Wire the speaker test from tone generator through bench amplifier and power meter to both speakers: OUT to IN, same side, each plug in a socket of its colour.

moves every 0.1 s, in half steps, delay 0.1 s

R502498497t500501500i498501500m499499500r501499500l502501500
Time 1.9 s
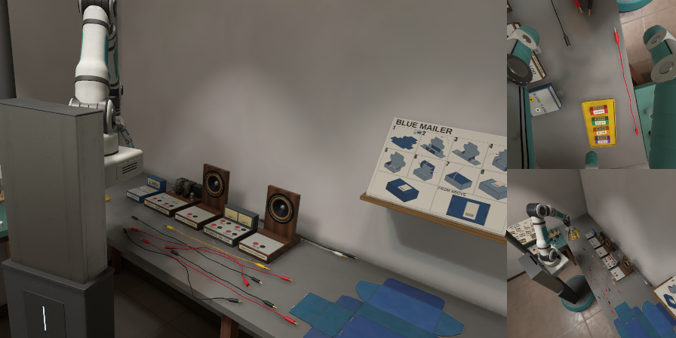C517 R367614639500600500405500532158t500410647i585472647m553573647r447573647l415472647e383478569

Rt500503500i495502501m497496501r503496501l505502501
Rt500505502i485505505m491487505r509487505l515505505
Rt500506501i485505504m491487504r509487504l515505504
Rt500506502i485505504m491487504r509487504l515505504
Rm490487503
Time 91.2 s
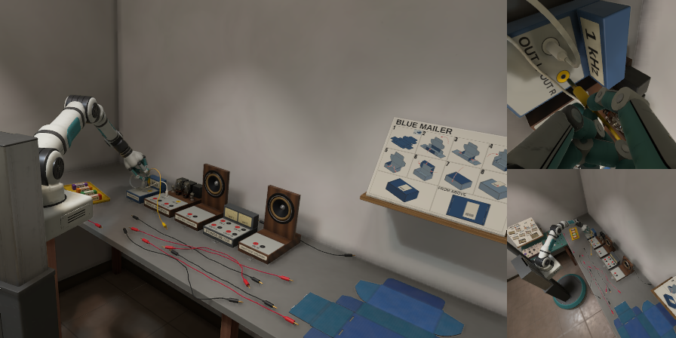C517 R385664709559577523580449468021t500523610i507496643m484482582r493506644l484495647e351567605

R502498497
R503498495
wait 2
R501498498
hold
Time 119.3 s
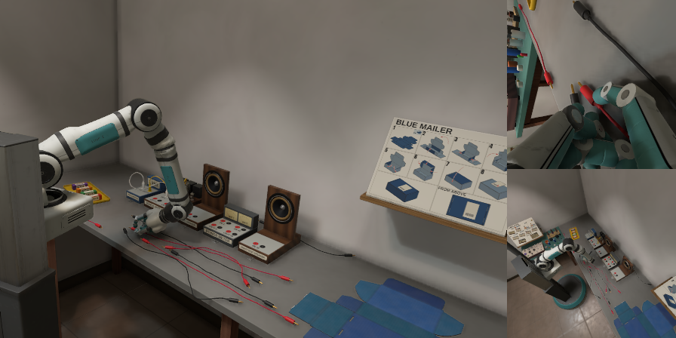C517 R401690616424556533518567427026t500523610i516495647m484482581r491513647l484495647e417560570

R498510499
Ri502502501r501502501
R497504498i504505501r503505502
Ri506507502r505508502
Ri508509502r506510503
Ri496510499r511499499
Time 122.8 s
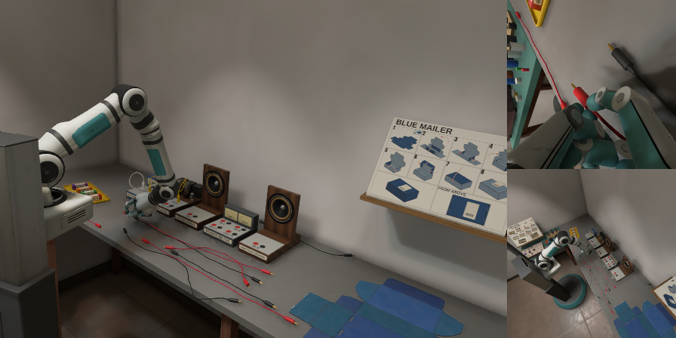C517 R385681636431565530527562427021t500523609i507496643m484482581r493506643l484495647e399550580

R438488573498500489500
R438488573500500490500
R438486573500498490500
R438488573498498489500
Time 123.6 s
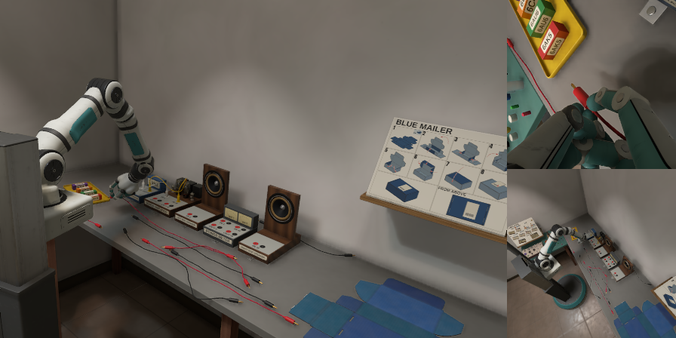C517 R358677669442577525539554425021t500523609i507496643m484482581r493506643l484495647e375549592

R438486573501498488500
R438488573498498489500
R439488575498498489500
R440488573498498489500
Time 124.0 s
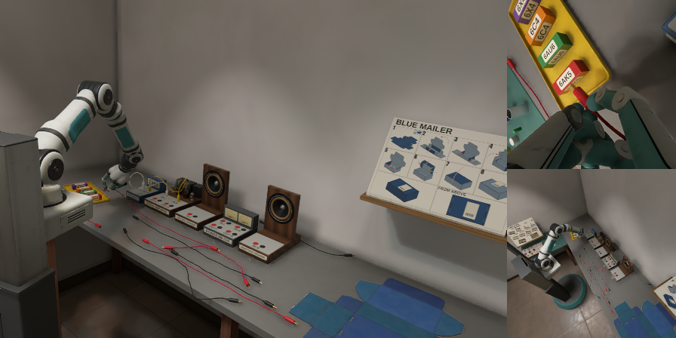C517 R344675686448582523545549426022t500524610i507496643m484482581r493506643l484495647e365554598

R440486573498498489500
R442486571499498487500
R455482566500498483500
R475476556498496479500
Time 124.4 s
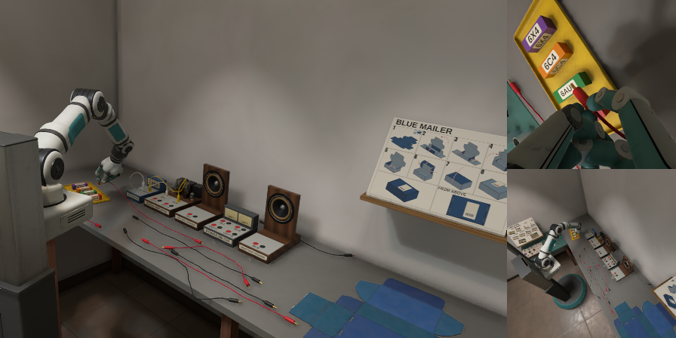C517 R332672702457588520551543426021t500523610i507496643m484482581r493506643l484495647e356562603

R510470531496494475500
R544466507495494469500
R569464486494494467500
R583464473496494465500
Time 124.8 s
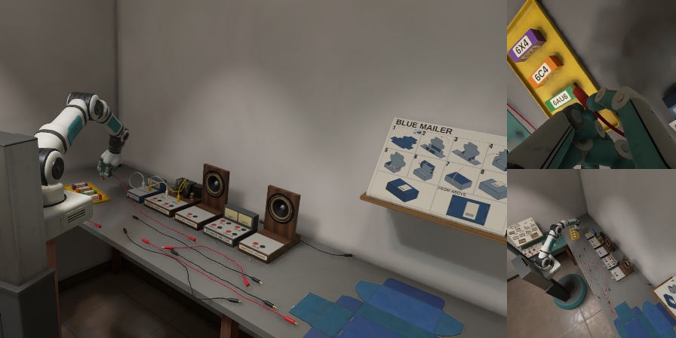C517 R340666705476596515563527427022t500524610i507496643m484482581r493506643l484495647e354562603

R589466468493494465500
R588466467493494465500
R588466467493494465500
R589468465493492465500
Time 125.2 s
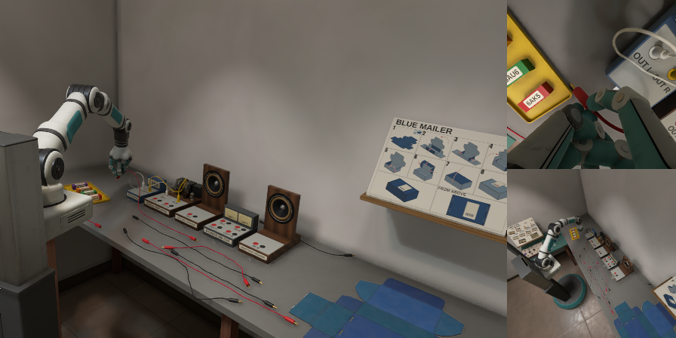C517 R357660699497599511570510429022t500523610i507496643m484481581r493506643l484495647e355556600

R592468465493492465500
R590468466493494465500
R589470465493494465500
R586474466493492465500
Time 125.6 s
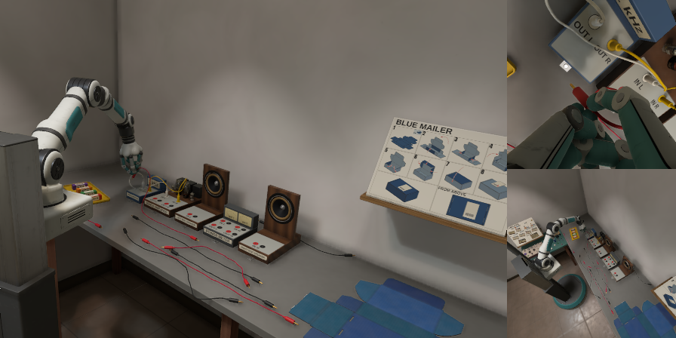C517 R377653693522597507573488432021t500523610i507496643m484482581r493506642l484495647e357550596

R581486469493492465500
R571504472493494465500
R554530480492494467500
R535550488492494470500
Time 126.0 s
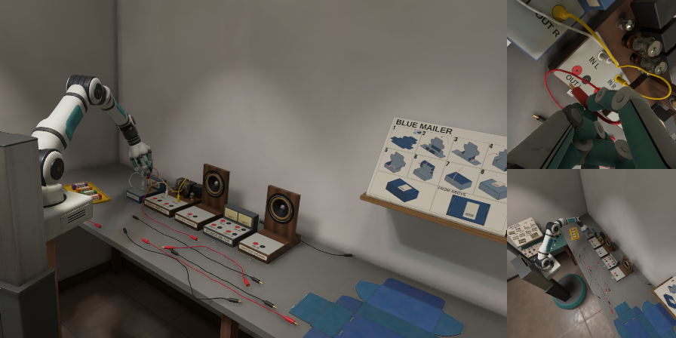C517 R395653687548588503570464438022t500523610i507496643m484482581r493506642l484495647e358549596

R519562494493494473500
R511562495495496477500
R507548497497498483500
R504530498500498490500
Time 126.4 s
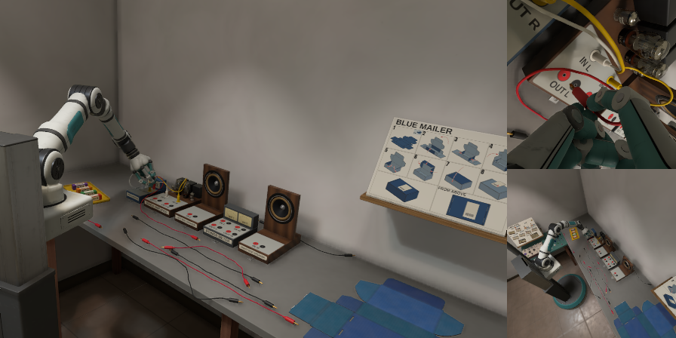C517 R398666687562579501564450442021t500523609i507496643m484482581r493506642l484495647e356559601

R502514497501498496500
hold
hold
R501498498500500500500
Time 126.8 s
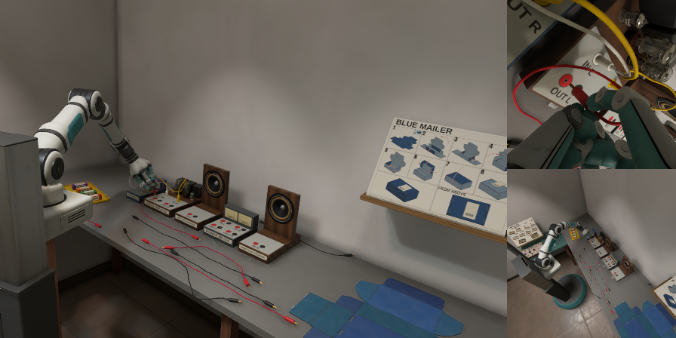C517 R399668686563577502564449442022t500524610i507496643m484482581r493506642l484495647e356560602

hold
hold
R501506498500500503500
R501512498499500504500
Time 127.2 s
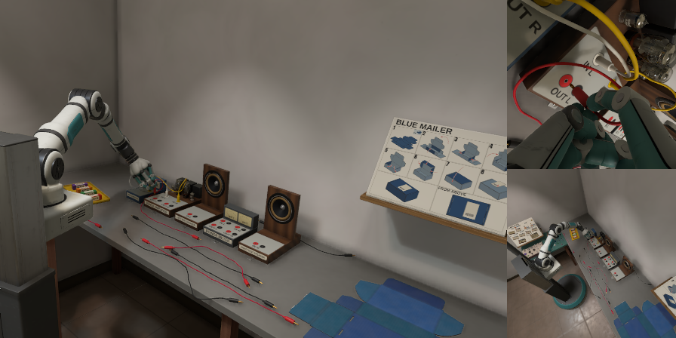C517 R399668687563577502564449442021t500523609i507496643m484482581r493506642l484495647e356560602

R503512495
R506508492
R507508490
R507506493
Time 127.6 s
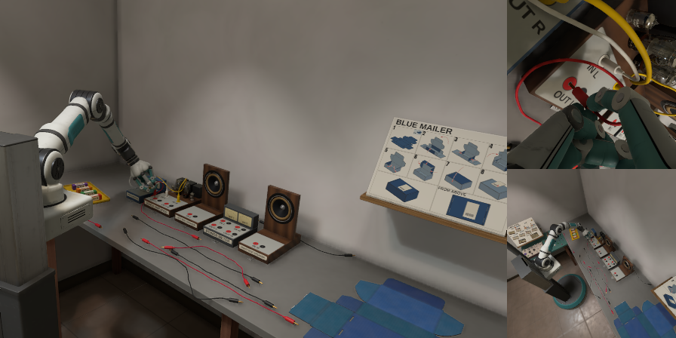C517 R399671686562578501565450443022t500524610i507496643m484482581r493506642l484495647e356561602

R502504497
R498502499
R498502499
hold
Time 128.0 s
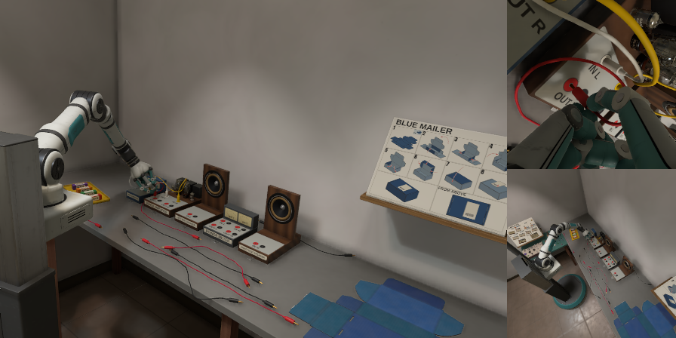C517 R399672686562578501565450443021t500523610i507496643m484482581r493506642l484495647e357562603

hold
hold
R501500498
R501504498
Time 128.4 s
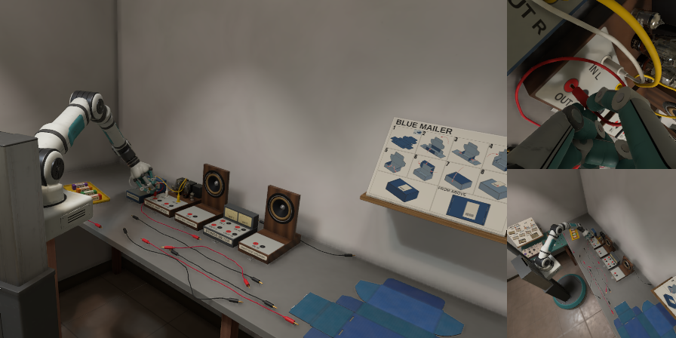C517 R399672686562578501565450443022t500524610i507496643m484482581r493506642l484495647e357562603

R500510497
R500514497
R500516497
R497516498
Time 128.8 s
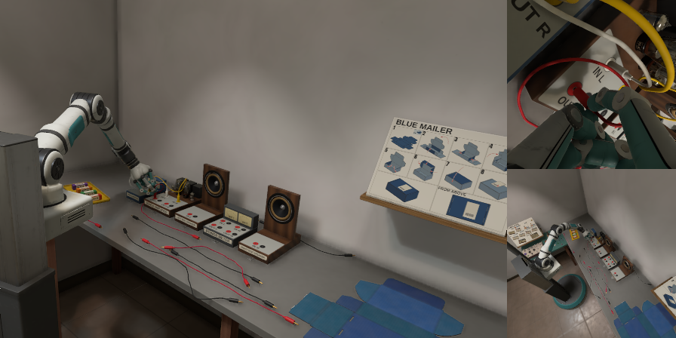C517 R399674686562578501564450443022t500523610i508496643m484481581r494507643l484495647e357564603

R496520495
R496524495
R497524498
R498526496i488501493r506487492
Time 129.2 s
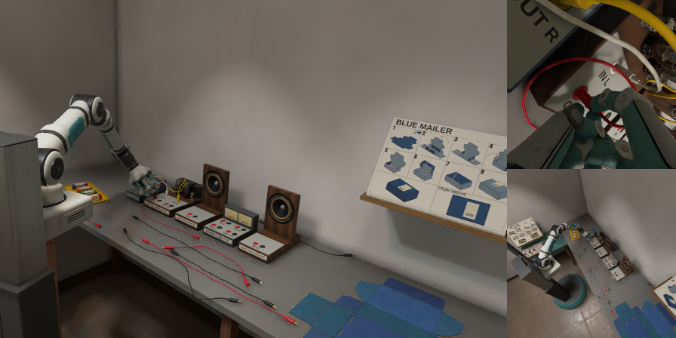C517 R398677686563578501564449442024t500524610i510501643m484482581r497512643l484495647e356566604

R499528494i488501493r506487492
R501528496
hold
hold
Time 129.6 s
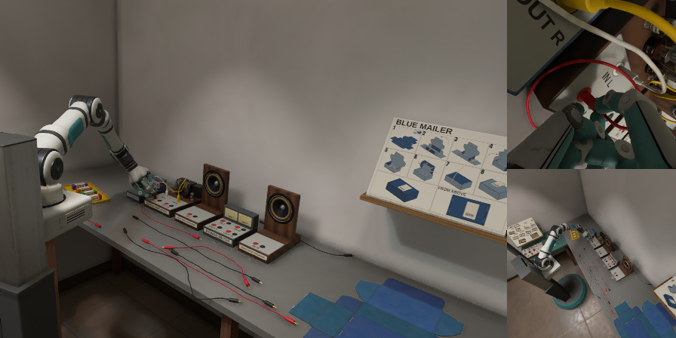C517 R397677686563578502564449442025t500524610i512504643m484482581r498514643l484495647e355567605

hold
R506520495
R506516495
R511508495
R511502495
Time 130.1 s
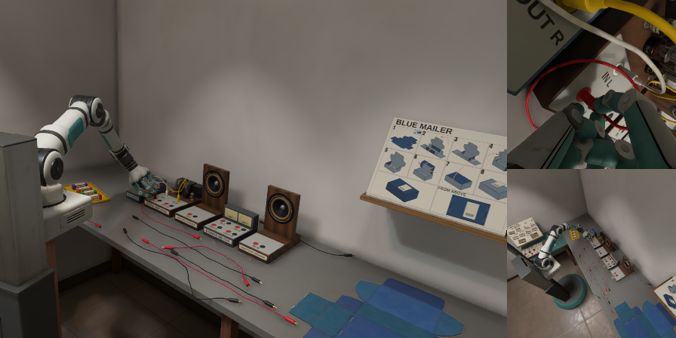C517 R398677686563578502564449442025t500523609i511503643m484482581r498513643l484495647e356567605

R511496495
R510492497
R508492496
R503494495i491505494r509491493
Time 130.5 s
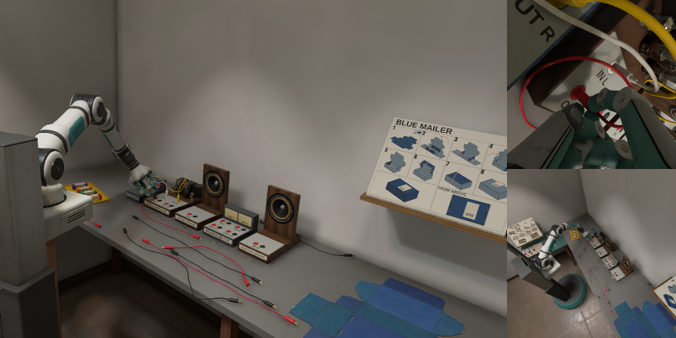C517 R399676686562578501565450443022t500524610i507496642m484481581r494507642l484495647e357565604

R502494497i492507494r510493493
hold
hold
Ri506498500r496505500
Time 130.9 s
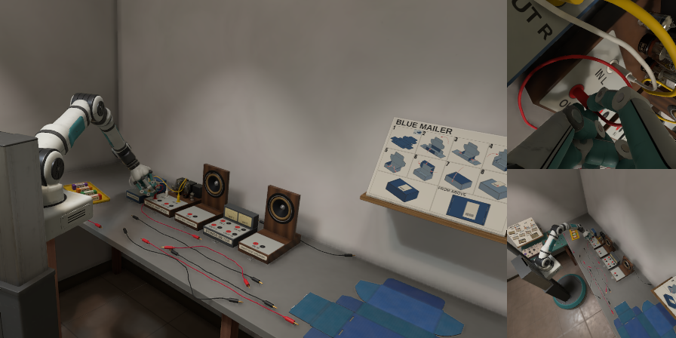C517 R399676686562578501565450443022t500523609i507496643m484482581r494507643l484495647e357564604

hold
Ri506498500r496505500
Ri506498500r496505500
Ri506498501r496505501
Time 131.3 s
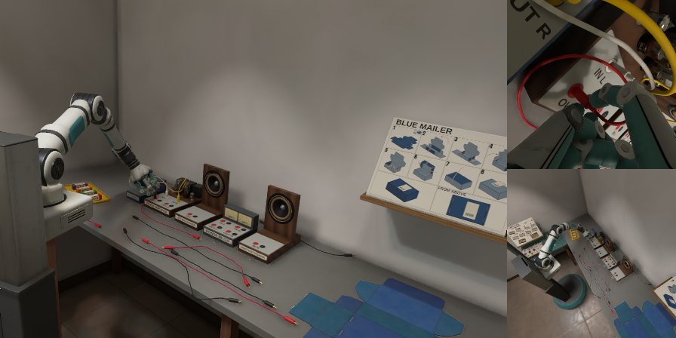C517 R400675686562578501565450443025t500524610i513494642m484482581r490511642l484495647e357564604

Ri504499501r498504501
Rr499502501
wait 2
R492494497500498500500
R483488496499498502500
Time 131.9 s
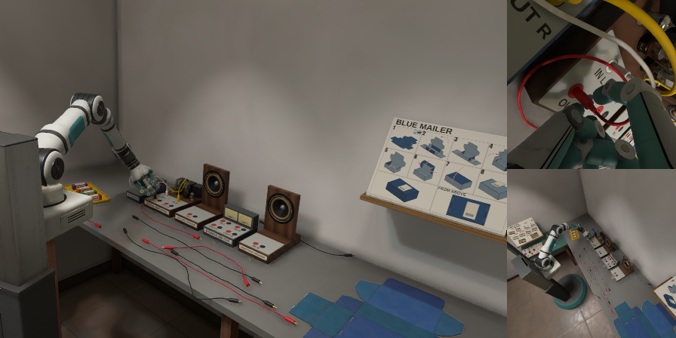C517 R400675686562578501565450443028t500523609i517493643m484482581r488515643l484495647e357564604

R472480487494494501500i499501502r501499502
R467474481489488502500i498502501r503497501
R468472470482482502500i497502501
R474472461476478503500i499501501r502498501
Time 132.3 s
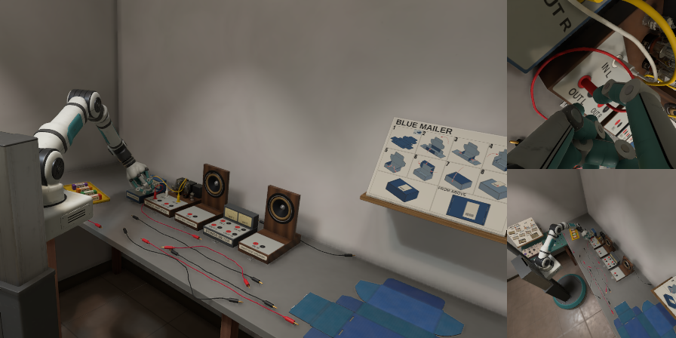C517 R394672684561579501568448448028t500524610i517493645m484482581r488514645l484495647e354560602

R480474456473476503500i500501502r501500502
R483476456472476505500
R485478455472476505500
R490480456473476503500
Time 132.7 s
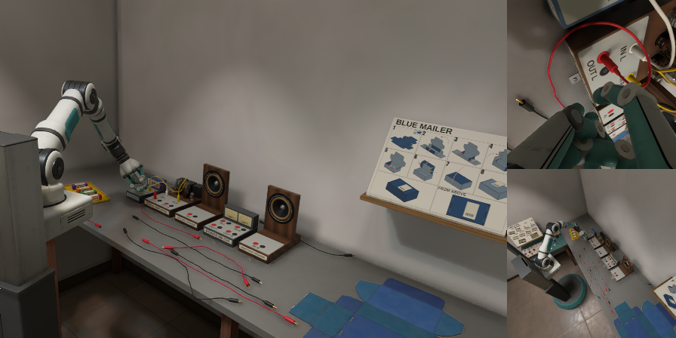C517 R389667675560580497576442472027t500523609i516495646m484482581r490513646l484495647e352552598

R496480458472474502500
R502482460472474502500
R509484460473476503500
R514488460472476505500
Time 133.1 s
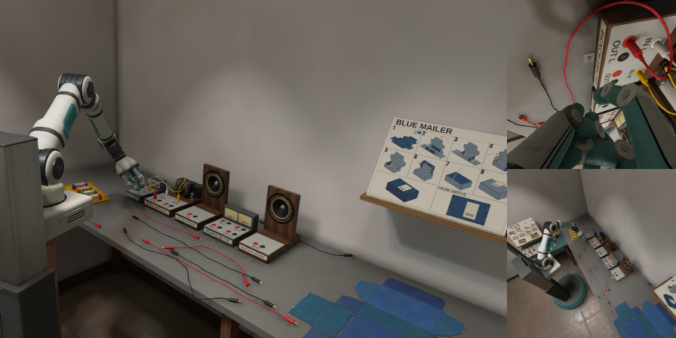C517 R387663665560580491580440503027t500524610i516495646m484482581r491513646l484495647e352545593

R518490461470476503500
R522490462472476502500
R528492464473474503500
R533494464473474503500
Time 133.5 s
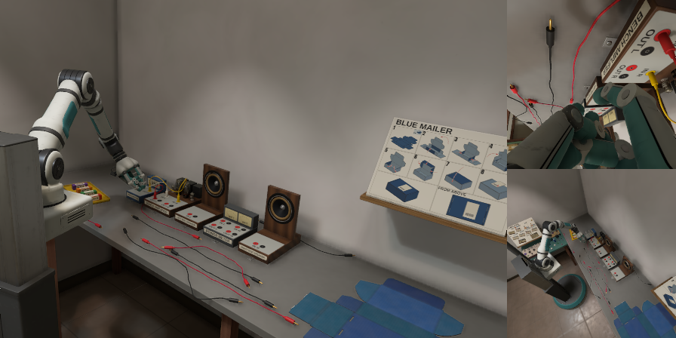C517 R391661657560579485578446531026t500523609i516495646m484482581r491513646l484495647e354542591

R536494467473476503500
R539496466473476503500
R542498466473474503500
R542498466473474503500
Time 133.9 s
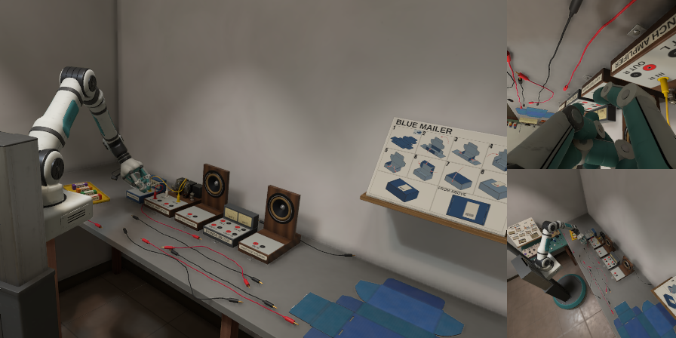C517 R399660650561577481571457555027t500524610i516495646m484482581r491513646l484495647e357540589

R542496469472476502500
R542496469472476502500
R543498467473474503500
R543498467473474503500
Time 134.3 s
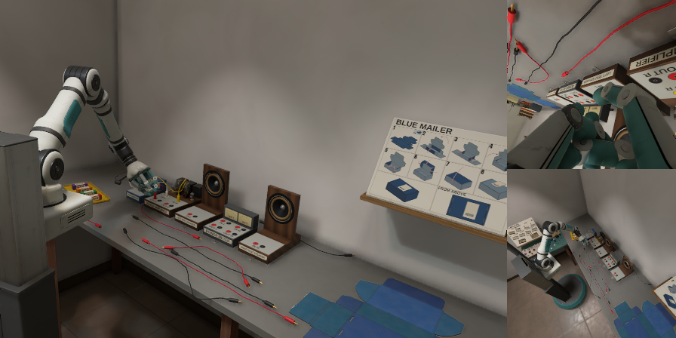C517 R407660644564574478561470573027t500523610i516495646m484481581r491513646l484495647e360539588

R543498467473474503500
R543498467473476503500
R540498467473476503500
R540498467472474502500
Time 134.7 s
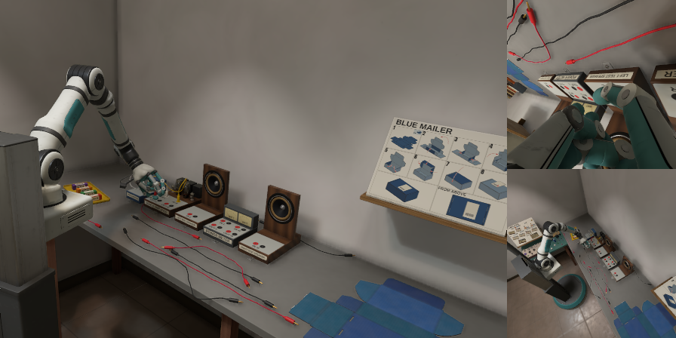C517 R418659636566571475544490589027t500524610i516495646m484482581r491513646l484495647e365538586

R540500467472474502500
R541502470473474503500
R540504472473474503500
R538506471473476503500
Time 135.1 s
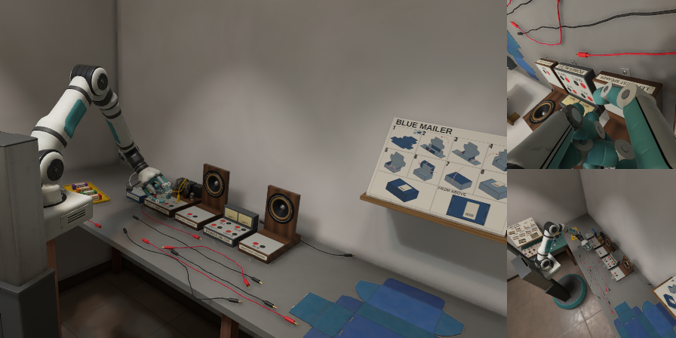C517 R425660631569567474527508596027t500524610i516495646m484481581r491513646l484495647e368537585

R535512471473476503500
R533516474473474503500
R530520475473474503500
R529524477473474503500
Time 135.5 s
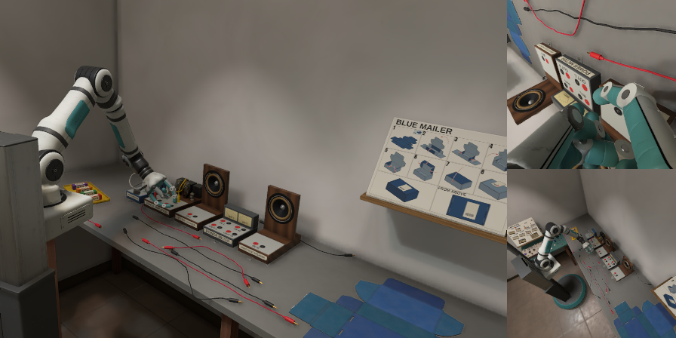C517 R433662625573564475508528595026t500523609i516495646m484482581r491513646l484495647e371539585

R527530480472474502500
R523534482474474501500
R522538484474474501500
R519542484473474503500
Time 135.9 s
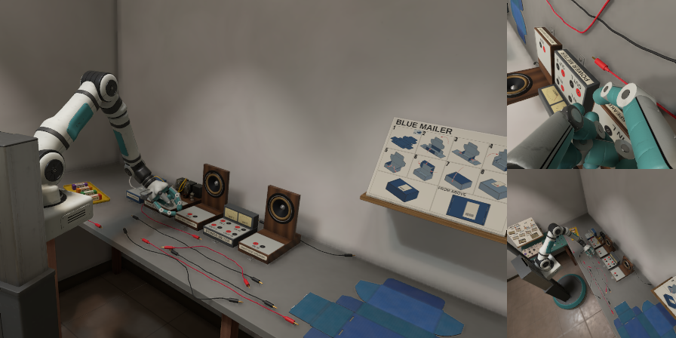C517 R439669621576560476490548587027t500524610i516495646m484482581r491513646l484495647e375543588

R517542487473476503500
R514540488476478503500
R513530489482482502500
R509518491489488502500
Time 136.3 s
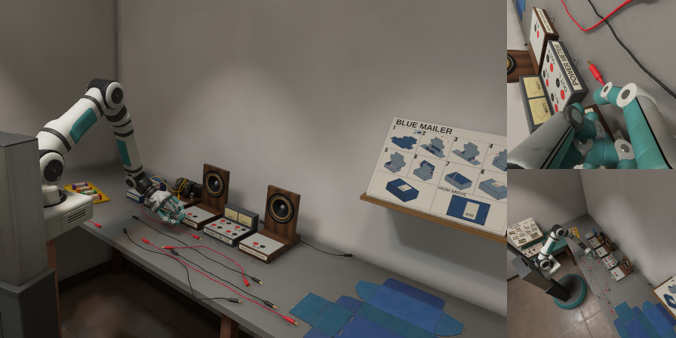C517 R443678619579557479474563573026t500523609i516495646m484482581r491513646l484495647e378550592

R503508495
hold
hold
hold
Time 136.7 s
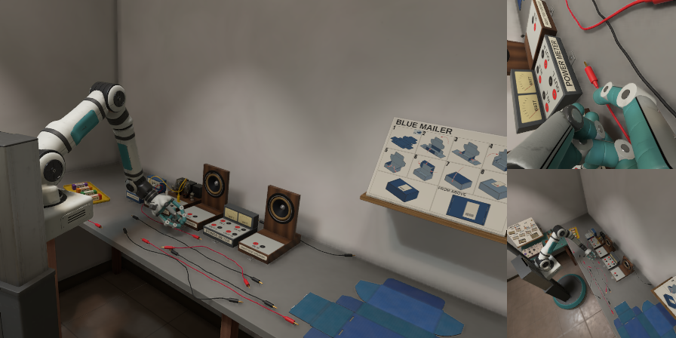C517 R444681618580557480470567568027t500524610i516495646m484482581r491513646l484495647e380552592

R511504495
R523510495
R539518491
R550524489
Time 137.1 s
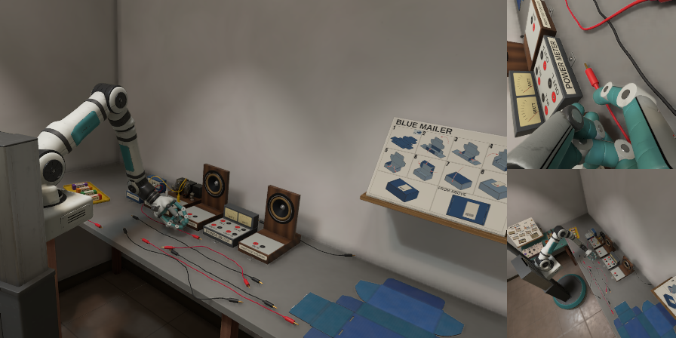C517 R447682617580557480470567568026t500523609i516495646m484482581r491513646l484495647e381553593

R547528489
R537528492
R522526494
R511522495
